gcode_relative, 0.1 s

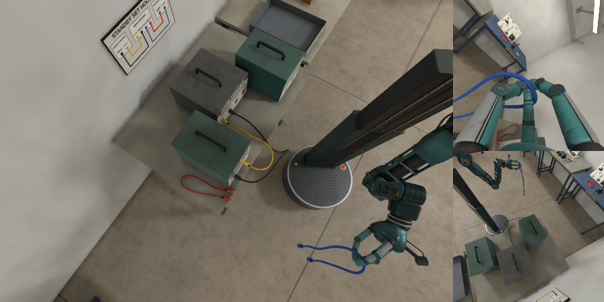R 485 -306 1360, 67 -74 -11, -61 -62 50, 0, tips 0 -6 153, 6 3 152, -5 3 151. Base. Camera 399 -687 2102, -28 -5 -96, -8 100 -3

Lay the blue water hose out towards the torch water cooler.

G91 G1 X-0.3 Y-0.5 Z0.3 A0.0 B0.0 C0.0 S42.3
M100 (base) -3.4 0.0 -1.5
